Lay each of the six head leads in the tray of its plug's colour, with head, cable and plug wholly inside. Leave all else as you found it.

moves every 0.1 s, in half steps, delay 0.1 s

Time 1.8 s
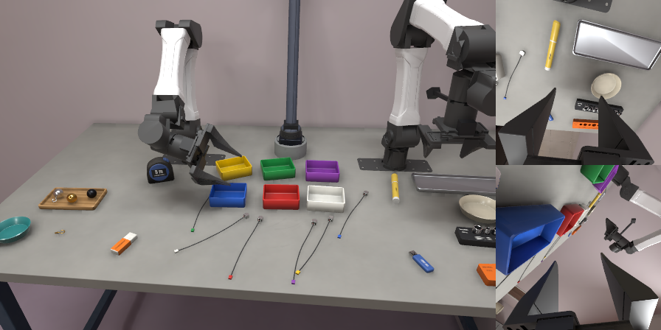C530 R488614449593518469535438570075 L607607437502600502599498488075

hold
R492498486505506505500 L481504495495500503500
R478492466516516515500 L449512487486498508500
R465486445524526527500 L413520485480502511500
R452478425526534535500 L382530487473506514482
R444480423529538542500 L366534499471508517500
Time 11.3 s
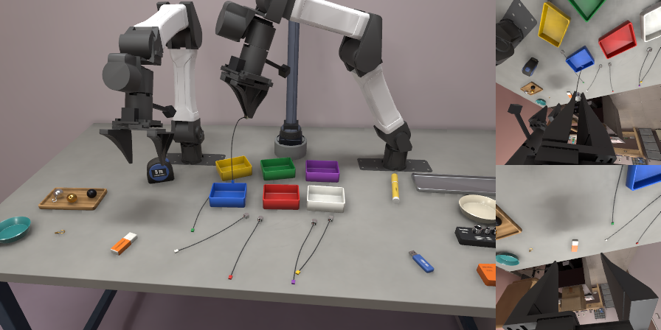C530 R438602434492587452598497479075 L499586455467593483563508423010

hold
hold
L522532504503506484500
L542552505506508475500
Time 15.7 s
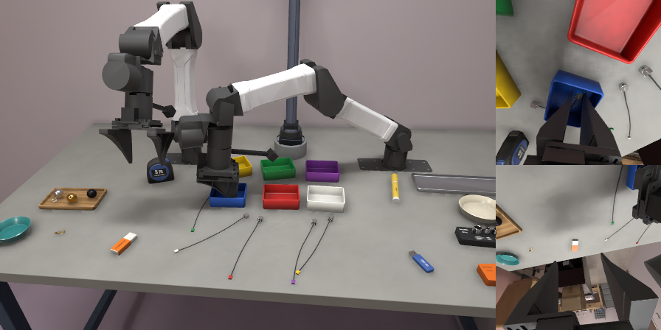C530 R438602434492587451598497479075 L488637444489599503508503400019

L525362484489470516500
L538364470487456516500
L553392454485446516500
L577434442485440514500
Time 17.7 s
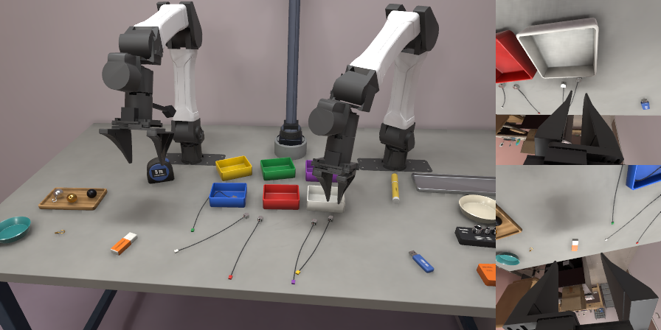C530 R438601434492587451598497479075 L545629425484593468590501456022

hold
hold
hold
L497528491498500502500
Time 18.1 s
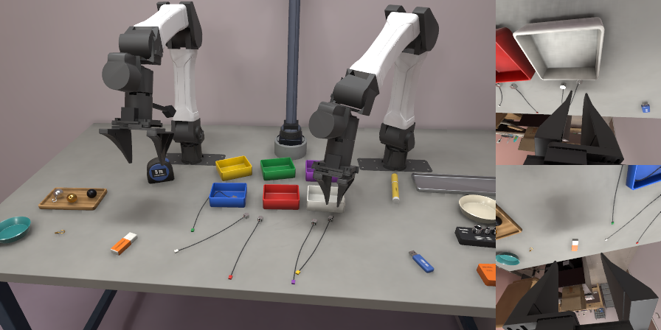C530 R438601434492587451598497479075 L545630424483593466591502458022

L492542486495504505500
L492558488
L495566491
L499562496500504502500
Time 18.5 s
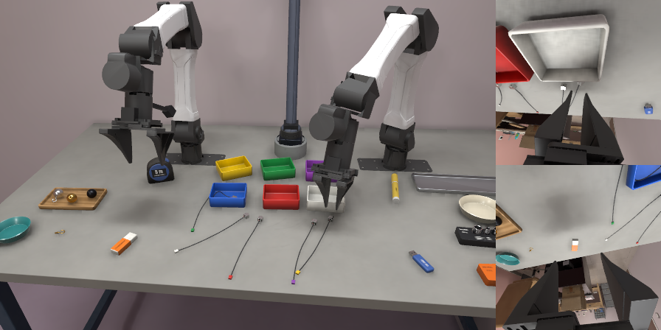C530 R438601434492587451598497479075 L544633423481592465591502458022

L500552498
L502544500502504500500
L504540503
L503534505
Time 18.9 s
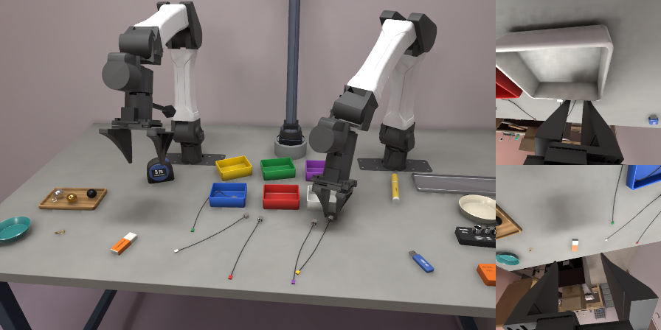C530 R438601434492587451598497479075 L544639423481592465590502457022

L505534505502502498478
hold
hold
hold
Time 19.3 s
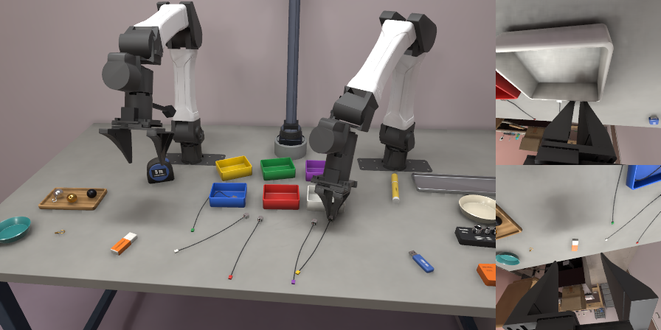C530 R438601434492587451598497479075 L544640423481591464590502457010

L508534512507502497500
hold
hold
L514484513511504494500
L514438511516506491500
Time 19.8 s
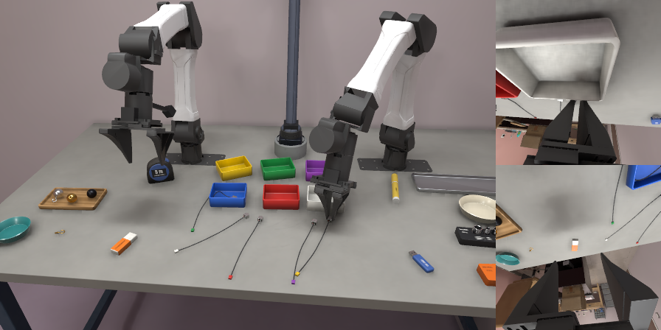C530 R438601434492587451598497479075 L544640422480591463590503457010

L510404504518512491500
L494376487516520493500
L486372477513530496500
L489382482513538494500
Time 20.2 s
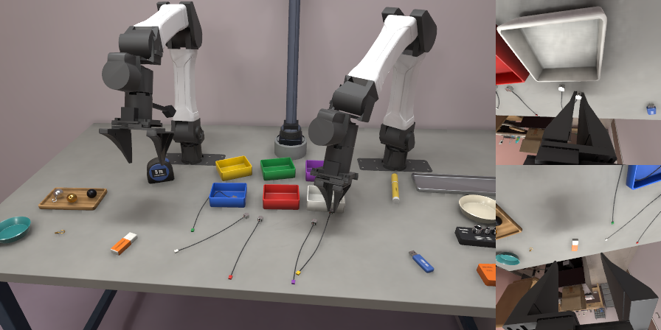C530 R438601434492587451598497479075 L543630420481592467589502455010

L491392482515548495500
L487404481517554493500
L476420473515558495500
L465432469513560496500
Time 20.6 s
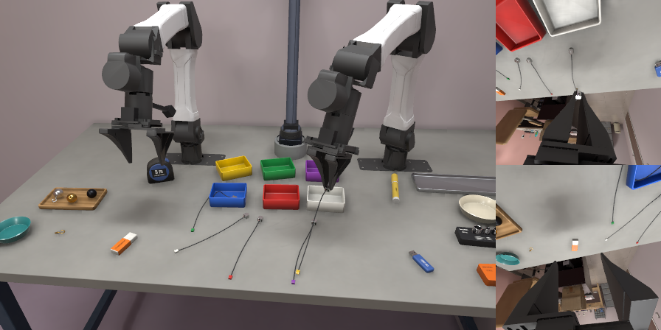C530 R438601434492587451598497479075 L539610413474592469581503442010

L462448497513560498500
L467458537515560497500
L478442579513560496500
L479420610508558499500
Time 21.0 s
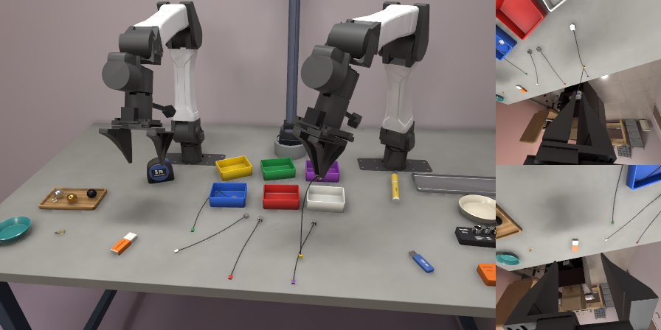C530 R438601434492587451598497479075 L532599407467591475565503424010

L465410628504560503500
L457414639501558506500
L461434641501558504500
L466454638501556504500
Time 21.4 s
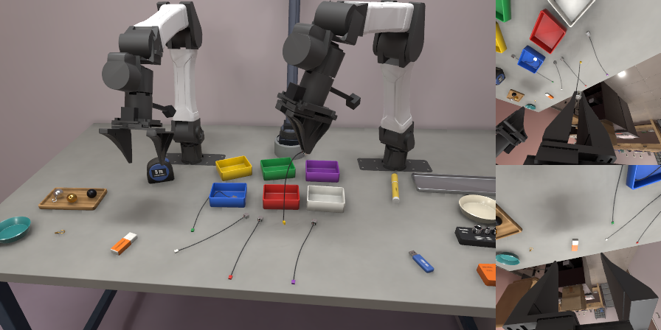C530 R438601434492587451598497479075 L526590421463592487543504410010

L469470633504554503500
L466480624504554503500
L460488621504554503500
L455492620504554503500
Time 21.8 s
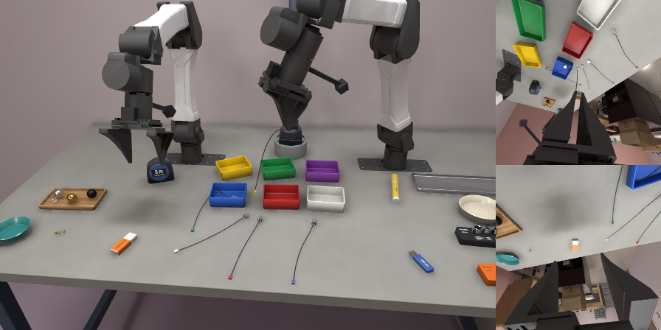C530 R438601434492587451598497479075 L519587440461592497519505402010

L451494619503554505500
L447498619503554505500
L448500613504556503500
L451506607504554501500
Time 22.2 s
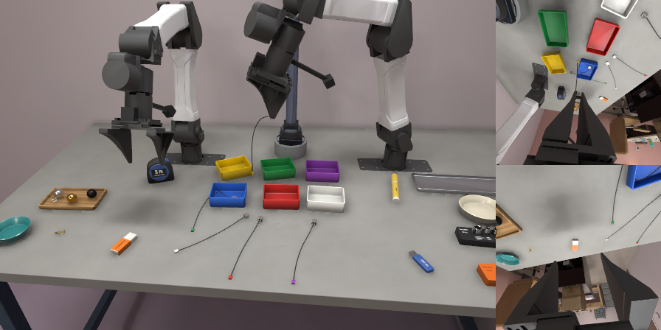C530 R438601434492587451598497479075 L513586457460591507493505400010

L459512592504550499500
L470514578505544497500
L478510557503536496500
L483506540502526498500
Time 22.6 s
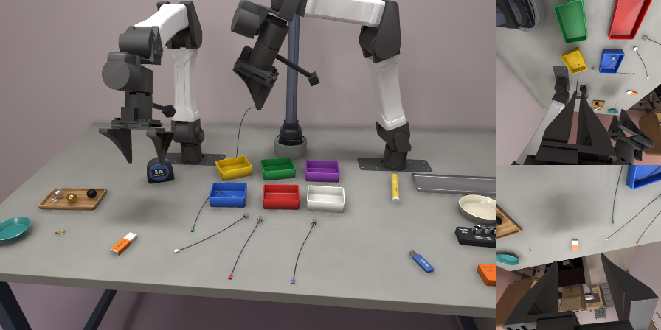C530 R437601434492587451598497479075 L506587471462591517471505405010

L487504526502518498500
hold
hold
hold
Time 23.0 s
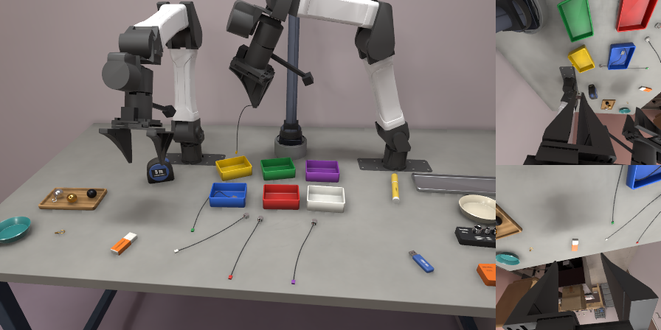C530 R437601434492587451598497479075 L504587475463591519462505407010

hold
hold
hold
hold
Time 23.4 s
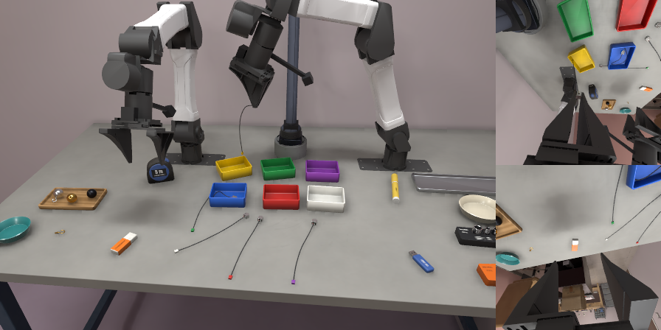C530 R437601434492587451598497479075 L504587475463591519462504408010

hold
hold
hold
hold
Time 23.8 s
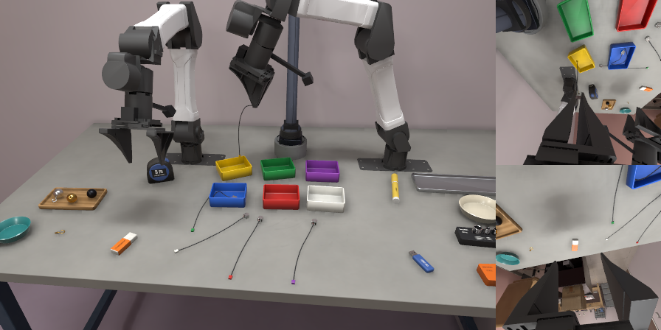C530 R437601434492587451598497479075 L504587475463591519462504408010

hold
hold
hold
hold
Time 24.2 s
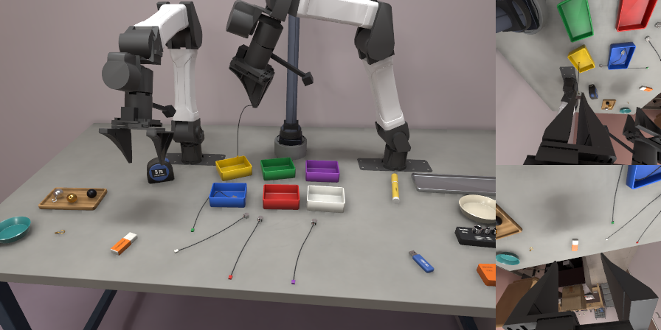C530 R437601434492587451598497479075 L504587475463591519462504408010

L499518504505506505500
L504530503504506511500
L519542507503504509500
L532536516498500510500
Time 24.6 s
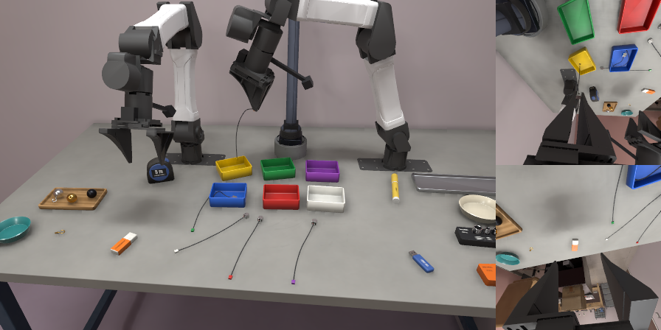C530 R437601434492587451598497479075 L505591475465592521462506408010

L523514518496500513500
L510508514494498513500
L482516501490498508500
L456530482489498502500
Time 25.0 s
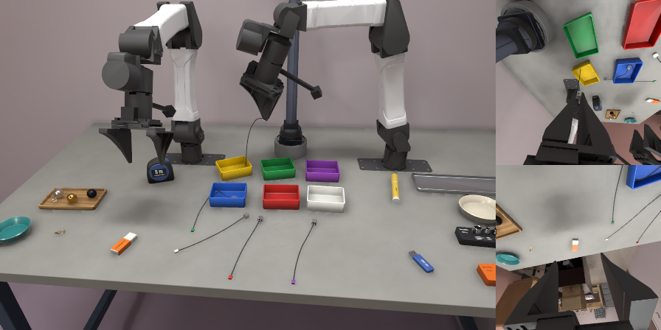C530 R437601434492587451598497479075 L511597478466592521461506408010

L444542470489498494500
L437556465490498486500
L424558472492498490500
L426556483490498496500
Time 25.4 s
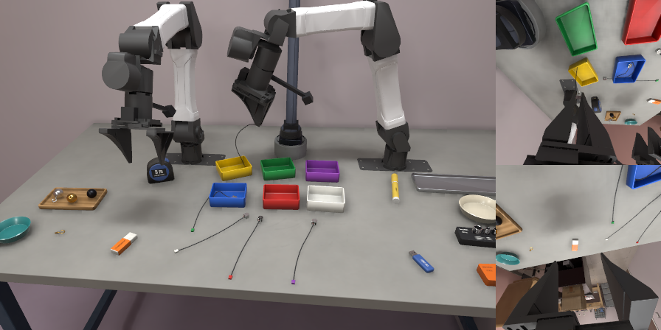C530 R437601434492587451598497479075 L504602476468593519461505408010

L446560495492498499500
L464564506492498501500
L477560506495502505500
L489564504497502508500
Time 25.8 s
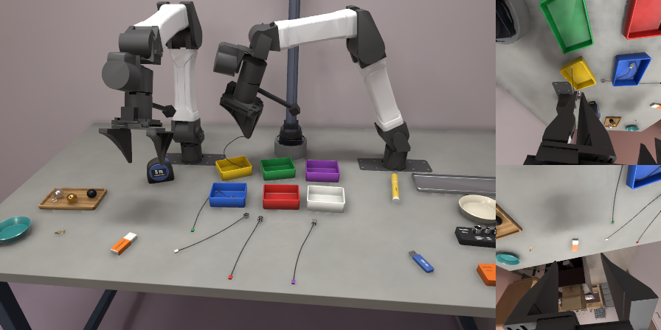C530 R437601434492587451598497479075 L498609476470594517461504408010

L503570482497490506500
L505566458495474505500
L503560436494464501500
L494552418492456499500
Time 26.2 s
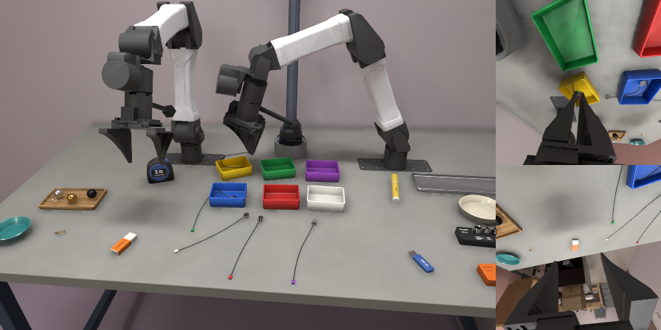C530 R437601434492587451598497479075 L501623476475595517464507407010

L482534416492452497500
L473524432494450491500
L455518476494450487500
L432506518494450487500
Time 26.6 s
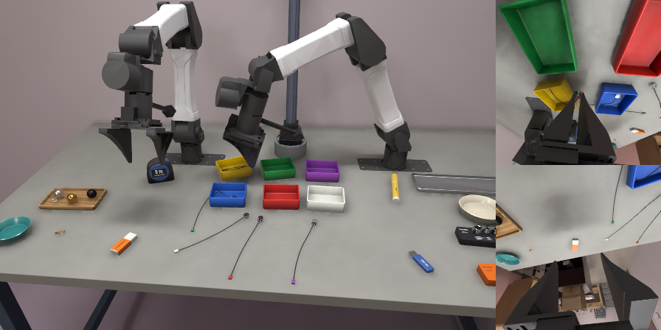C530 R437601434492587451598497479075 L499627465473596510483505402010

L421498555495450493500
L422506586494454497500
L449528593496456499500
L478552579498458500500
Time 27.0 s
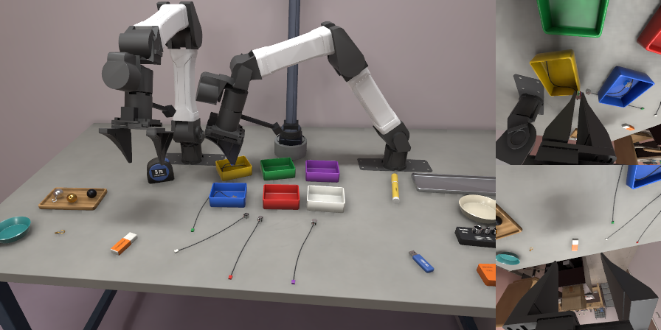C530 R437601434492587451598497479075 L486625472470595503501503400010

L505562550498460500500
L518568524496462497500
L525552506
L514524498496478501500
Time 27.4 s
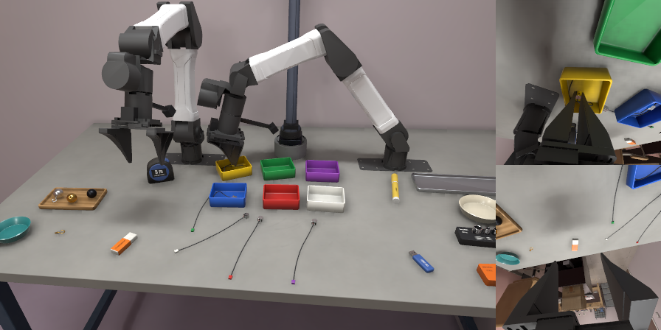C530 R437601434492587451598497479075 L488634482475597500515504401010

L499502496495486507500
L495498495495490507510
L497496493495494505509
L497496493
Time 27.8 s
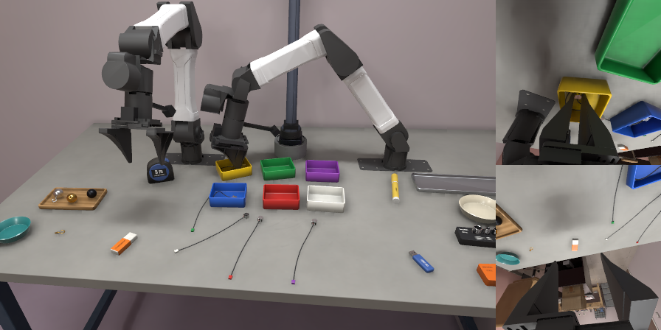C530 R437601434492587451598497479075 L489636482475597498521503402020

hold
hold
hold
hold
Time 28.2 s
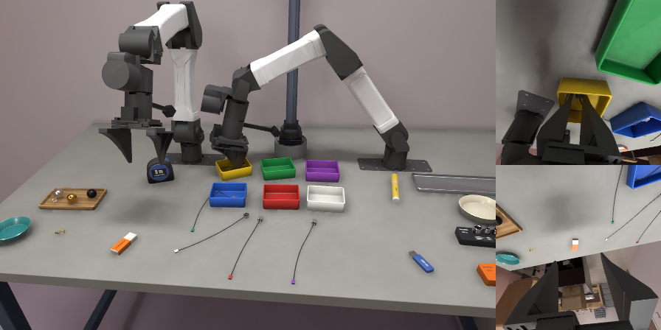C530 R437601434492587451598497479075 L489637482475597498521503402019

hold
hold
hold
L509458495496494499500
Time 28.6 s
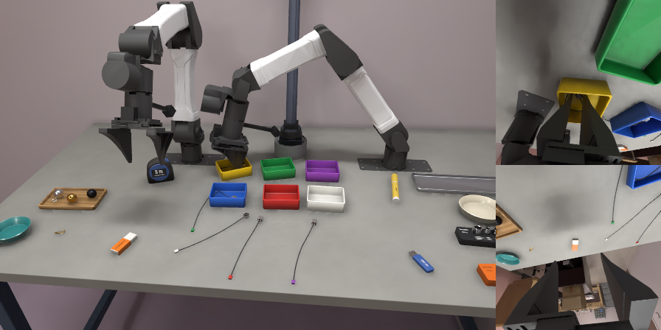C530 R437601434492587451598497479075 L489637482475597498521503402019

L517420493495490495500
L516384476492480499500
L508360457490468508500
L505380426487456518500
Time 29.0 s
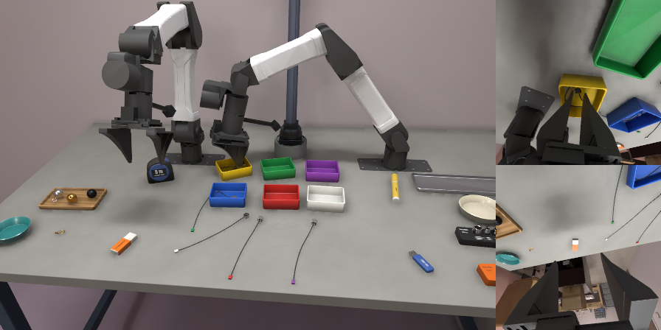C530 R437601434492587451598497479075 L490631481477597496524502403019

L512412399486448522503
L521444370484442522500
L529470357485438518500
L533488356485440516500
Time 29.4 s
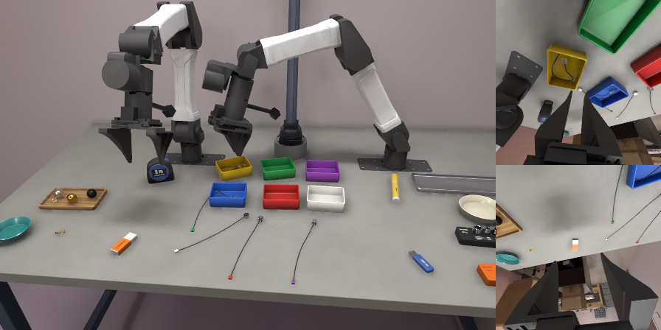C530 R437601434492587451598497479075 L491619468471595487544501410022

L529492359485440518503
L524488362484442520500
L522482362482442521500
L521484357482442523500
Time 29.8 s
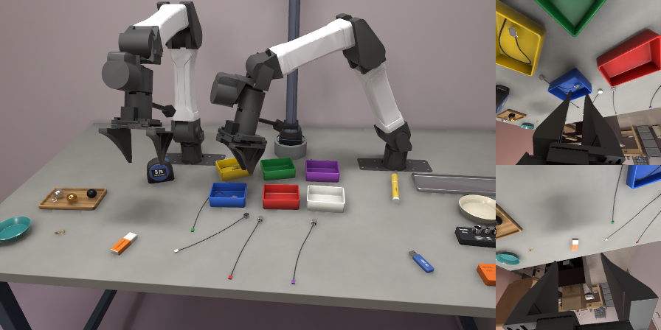C530 R437601434492587451598497479075 L497622449475594476566498425025

L524492354482440521500
L524510364482440519500
L520528384483442517503
L511548427485452514500
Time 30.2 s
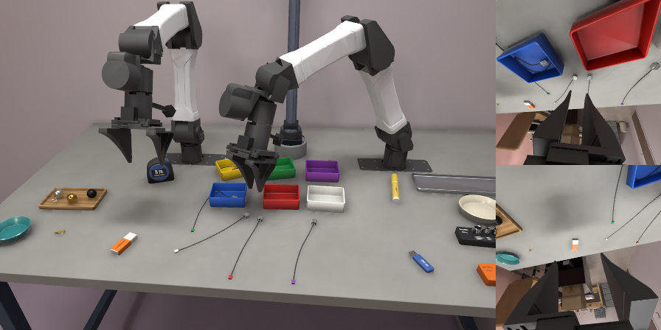C530 R437601434492587451598497479075 L502623429477590464584499445025

L504562466490466510500
L499556492493478505500
L498544502496488501500
hold
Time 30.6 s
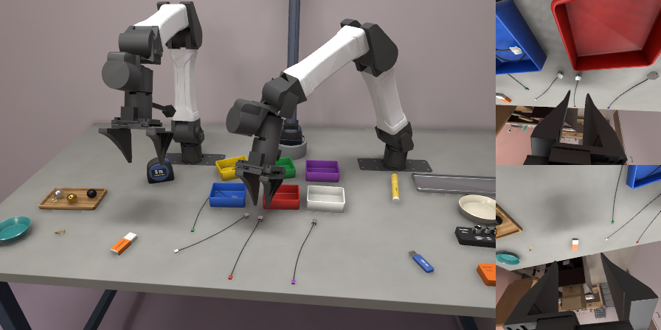C530 R437601434492587451598497479075 L504630424480589458591500458028

L494520499
hold
hold
L496536499498496502500
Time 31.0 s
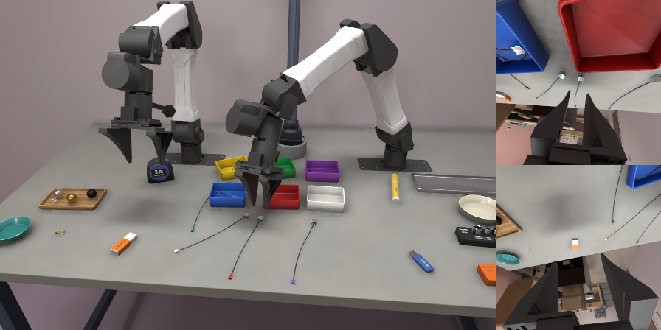C530 R437601434492587451598497479075 L503630424479588457591501459028

L490552500497496504500
L492564501
L493568503
L495564503498496500500
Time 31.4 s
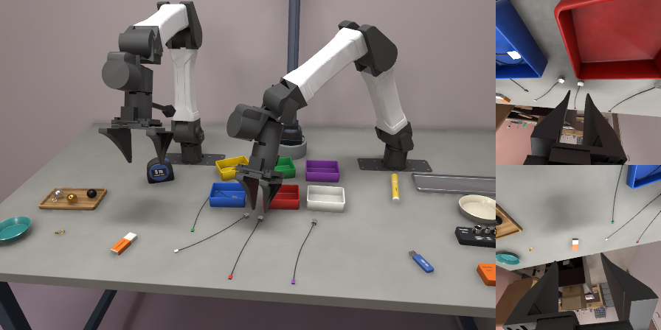C530 R437601434492587451598497479075 L503634424478587456591502459028

L497558504
L501554506499496496500
L503552505
L505546505
